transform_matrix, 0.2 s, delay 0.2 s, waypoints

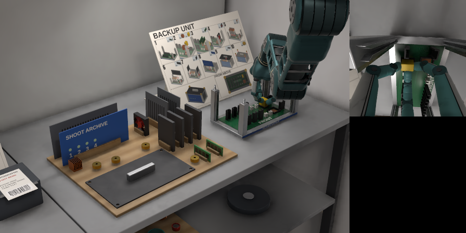R 279 -524 42, 1 -3 -100, -54 84 -3, 15, tips 0 -23 151, 18 11 151, -3 2 146. Base. Camera -21 1080 816, 32 -83 -46, -93 -36 -1
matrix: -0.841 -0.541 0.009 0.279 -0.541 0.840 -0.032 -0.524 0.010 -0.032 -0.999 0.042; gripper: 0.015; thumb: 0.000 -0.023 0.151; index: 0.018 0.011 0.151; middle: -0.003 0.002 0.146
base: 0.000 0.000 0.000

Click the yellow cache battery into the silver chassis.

matrix: -0.841 -0.541 0.011 0.279 -0.541 0.840 -0.030 -0.524 0.006 -0.031 -0.999 0.041; gripper: 0.002; thumb: 0.000 -0.024 0.151; index: 0.018 0.011 0.152; middle: -0.004 0.002 0.146
